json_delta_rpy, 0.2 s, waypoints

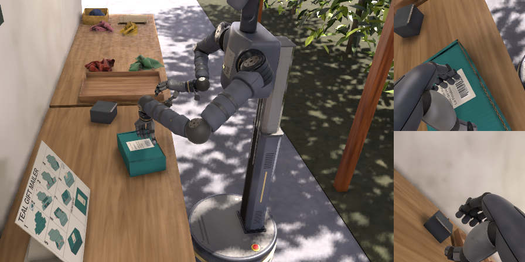R 388 -231 185, 63 -24 -74, 77 2 64, 51, tips 15 13 124, 21 81 125, 4 78 125, -13 79 122, -27 82 110. L 468 55 123, -14 21 -97, -23 94 24, 83, tips 15 -1 125, 21 -100 124, 4 -98 126, -12 -96 121, -27 -94 108. Base. Camera 563 1480 1062, -18 -83 -53, -98 18 5

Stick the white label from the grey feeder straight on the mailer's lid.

{"right": {"position": {"x": -0.9, "y": 0.2, "z": 0.5}, "rotation": {"roll": 0.0, "pitch": -0.1, "yaw": 0.0}, "grip": 0.62, "thumb": {"thumb_x": 0.0, "thumb_y": -4.2, "thumb_z": -0.1}, "index": {"index_x": 0.0, "index_y": 3.4, "index_z": -0.1}, "middle": {"middle_x": 0.0, "middle_y": 6.4, "middle_z": 0.0}, "ring": {"ring_x": 0.0, "ring_y": 5.8, "ring_z": 0.0}, "little": {"little_x": 0.1, "little_y": 4.0, "little_z": 0.0}}, "left": {"position": {"x": -10.6, "y": 30.7, "z": 31.2}, "rotation": {"roll": 0.2, "pitch": 0.4, "yaw": -0.5}, "grip": 0.85, "thumb": {"thumb_x": 0.1, "thumb_y": 1.5, "thumb_z": -0.1}, "index": {"index_x": 0.0, "index_y": 5.4, "index_z": 1.2}, "middle": {"middle_x": 0.0, "middle_y": 2.5, "middle_z": -0.5}, "ring": {"ring_x": -0.8, "ring_y": 0.4, "ring_z": 0.9}, "little": {"little_x": -0.3, "little_y": -1.9, "little_z": -1.0}}, "base": {"forward": -0.1, "left": 0.0, "turn_left": 0.0}}
